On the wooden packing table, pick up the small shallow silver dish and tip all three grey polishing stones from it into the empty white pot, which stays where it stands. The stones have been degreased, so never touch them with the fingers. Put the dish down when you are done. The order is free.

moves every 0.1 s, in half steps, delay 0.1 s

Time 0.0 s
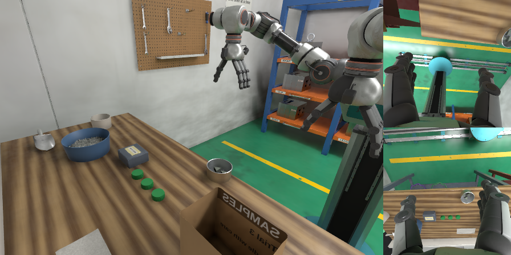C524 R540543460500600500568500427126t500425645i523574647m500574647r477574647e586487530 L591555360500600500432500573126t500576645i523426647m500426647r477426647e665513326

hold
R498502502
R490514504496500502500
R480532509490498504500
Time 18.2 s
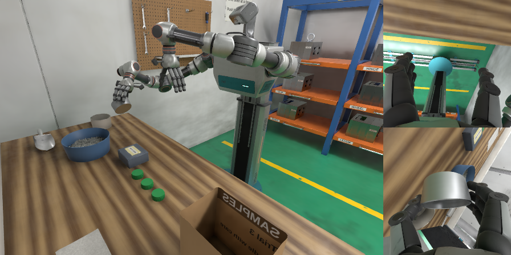C524 R409584506486570430517432429088t500444645i523546647m500549646r477546647e450579615 L475555490500600500431500573126t500576645i523426647m500426647r477426647e549513456

R524518497519486527500
R520522497521486529500
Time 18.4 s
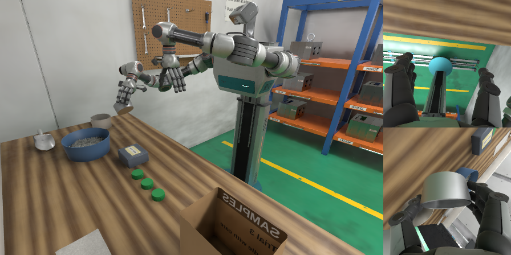C524 R412586506482573434528439425088t500444645i523546647m500549646r477546647e449578615 L475555490500600500431500573126t500576645i523426647m500426647r477426647e549513456

R518524497521486529500
R516526497519484527500
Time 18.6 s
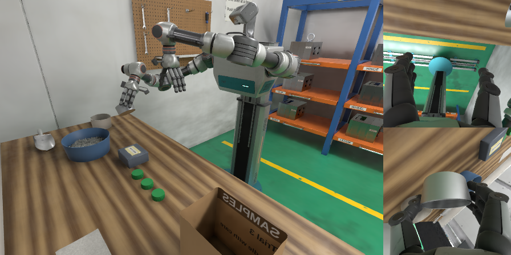C524 R414588505477576439538449423088t500444645i523546647m500549646r477546647e449577614 L475555490500600500431500573126t500576645i523426647m500426647r477426647e549513456

R512530497519486527500
R510534498521486529500
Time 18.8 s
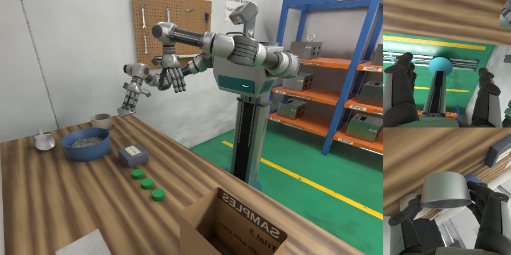C524 R415590505474577442545457422088t500444645i523546647m500549646r477546647e449577614 L475555490500600500431500573126t500576645i523426647m500426647r477426647e549513456

R508536498521486529500
R506538500519486529500
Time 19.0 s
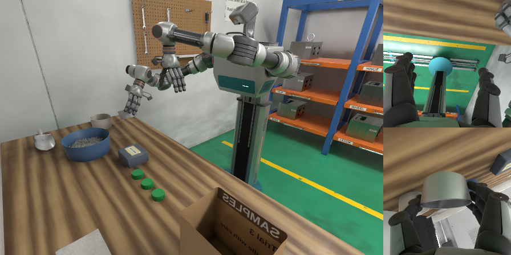C524 R416595505466578448555472422088t500444645i523546647m500549646r477546647e448576613 L475555490500600500431500573126t500576645i523426647m500426647r477426647e549513456

R504542500519486529500
R504544500519486527500
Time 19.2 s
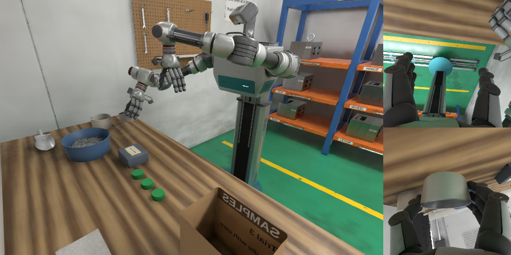C524 R416598505462578451560481423088t500444645i523546647m500549646r477546647e448576613 L475555490500600500431500573126t500576645i523426647m500426647r477426647e549513456

R504542500515490519500
R502538500509494512500
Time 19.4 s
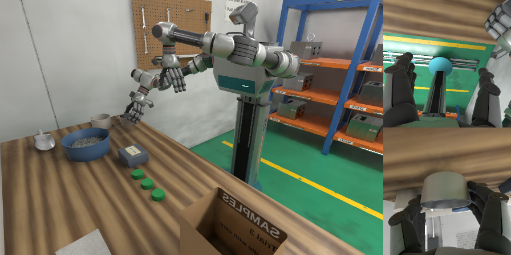C524 R417604505455577455567495426088t500444645i523546647m500549646r477546647e449578613 L475555490500600500431500573126t500576645i523426647m500426647r477426647e549513456

R500532500504498506500
R500524500
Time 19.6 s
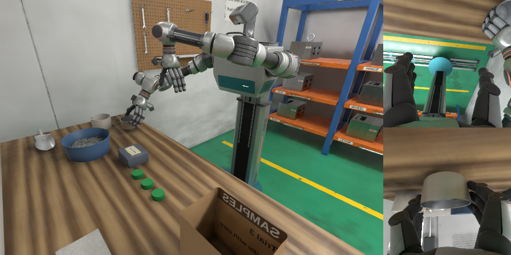C524 R417608505454577456568499427088t500444645i523546647m500549646r477546647e449578613 L475555490500600500431500573126t500576645i523426647m500426647r477426647e549513456

R500516500500500500500
R500510500
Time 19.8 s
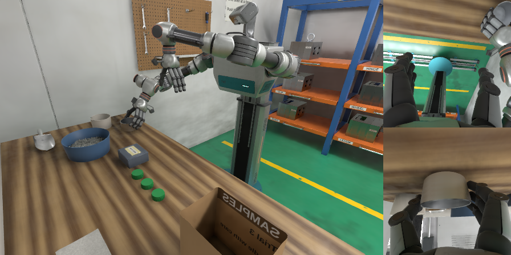C524 R417611505453577457568500427088t500444645i523546647m500549646r477546647e450580613 L475555490500600500431500573126t500576645i523426647m500426647r477426647e549513455

hold
hold
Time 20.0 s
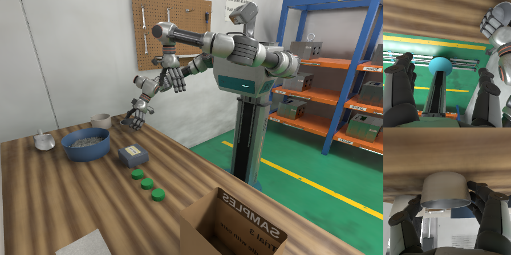C524 R416612505453577456568500427088t500444645i523546647m500549646r477546647e450580613 L475555490500600500431500573126t500576645i523426647m500426647r477426647e549513455

R502502500t500512501i500495500m500491501r500494500
Rt500504500i500498500m500497500r500498500
Rt500499500i500501500m500501500r500501500
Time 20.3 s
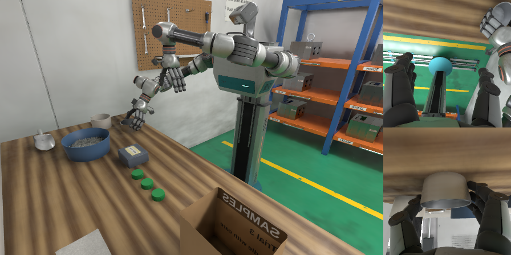C524 R417612505453577456568500427089t500443645i523546647m500550647r477546647e450580613 L475555490500600500431500573126t500576645i523426647m500426647r477426647e549513455

Rt500499500i500501500m500501500
Rt500499500i500502500m500502500r500502500
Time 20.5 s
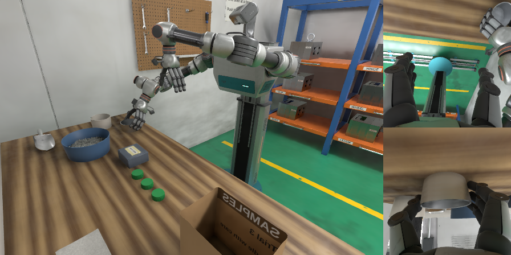C524 R417612505453577456568500427091t500442645i523547647m500551647r477547647e450580613 L475555490500600500431500573126t500576645i523426647m500426647r477426647e549513455

R500500500t500498500i500503500m500503500r500503500
R502490502t500495500i500507500m500505500r500508500
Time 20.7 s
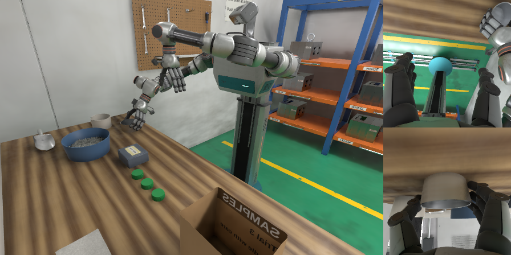C524 R417612505453577456568500427092t500441645i523548647m500552647r477548647e450580613 L475555490500600500431500573126t500576645i523426647m500426647r477426647e549513455

R504478504t500492500i500513500m500510500r500513500
R506462506t500490500i500516500m500514500r500516500
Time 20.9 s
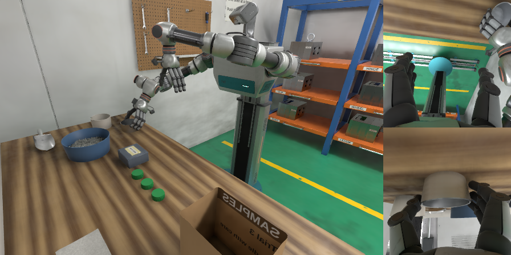C524 R417610505453577456568500427101t500438645i523554647m500556647r477555647e450579613 L475555490500600500431500573126t500576645i523426647m500426647r477426647e549513455

R510444510t500487500i500514500m500515500r500518499
R515430515t500492501i500514500m500509501r500510501
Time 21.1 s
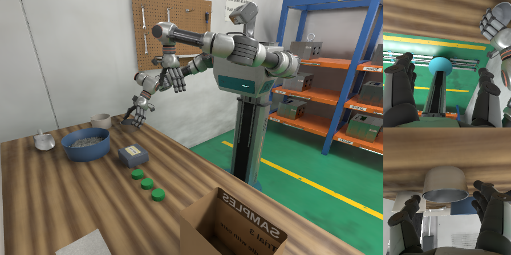C524 R418606506453577456568500427113t500433645i523562647m500564647r477563647e449578613 L475555490500600500431500573126t500576645i523426647m500426647r477426647e549513455

R521422521i500509500m500508500r500508500
R525420523t500497500i500505500
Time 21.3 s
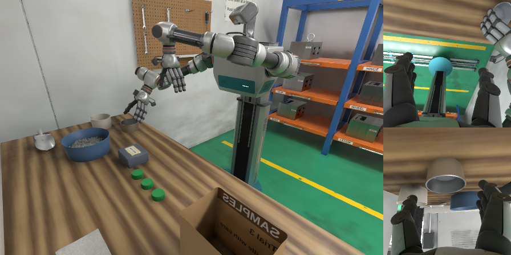C524 R420598508453577456568500427126t500427645i523571647m500571647r477571647e448576614 L475555490500600500431500573126t500576645i523426647m500426647r477426647e549513455

R525424523
R521438519
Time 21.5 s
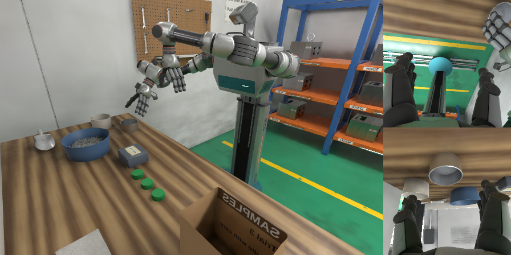C524 R423587511453577456568500427126t500425645i523574647m500574647r477574647e446571615 L475555490500600500431500573126t500576645i523426647m500426647r477426647e549513455

R517458513
R508478508
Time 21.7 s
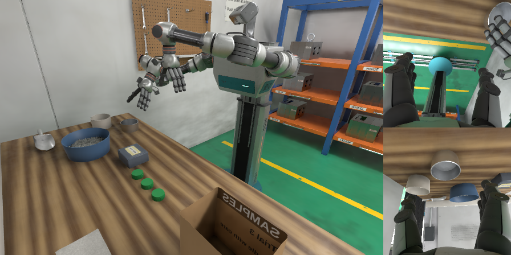C524 R425583513453577456568500427126t500424645i523574647m500575647r477574647e446570615 L475555490500600500431500573126t500576645i523426647m500426647r477426647e549513455

hold
hold
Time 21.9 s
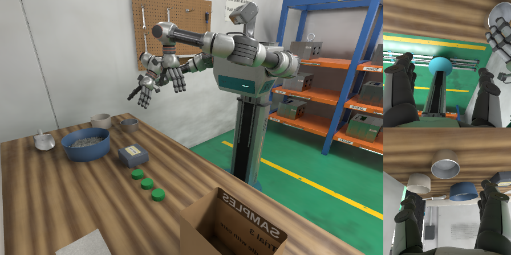C524 R426581513453577456568500427126t500424645i523574647m500575647r477574647e445569615 L475555490500600500431500573126t500576645i523426647m500426647r477426647e549513455

hold
hold
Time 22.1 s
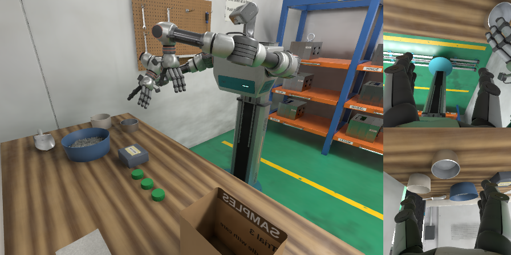C524 R426581513453577456568500427126t500424645i523574647m500575647r477574647e445569615 L475555490500600500431500573126t500576645i523426647m500426647r477426647e549513455

hold
hold
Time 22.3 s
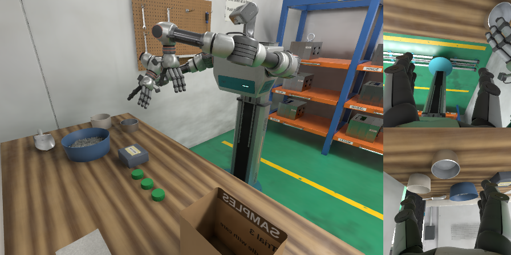C524 R426581513453577456568500427126t500424645i523574647m500575647r477574647e445569615 L475555490500600500431500573126t500576645i523426647m500426647r477426647e549513455

hold
hold
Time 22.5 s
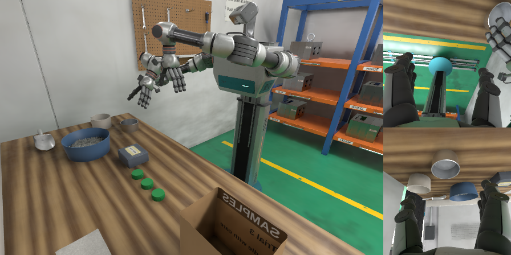C524 R426581513453577456568500427126t500424645i523574647m500575647r477574647e445569615 L475555490500600500431500573126t500576645i523426647m500426647r477426647e549513455

hold
hold
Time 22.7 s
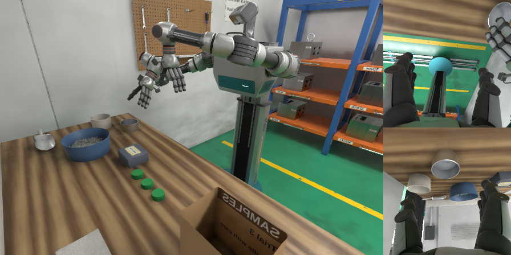C524 R426581513453577456568500427126t500424645i523574647m500575647r477574647e445569615 L475555490500600500431500573126t500576645i523426647m500426647r477426647e549513455

done
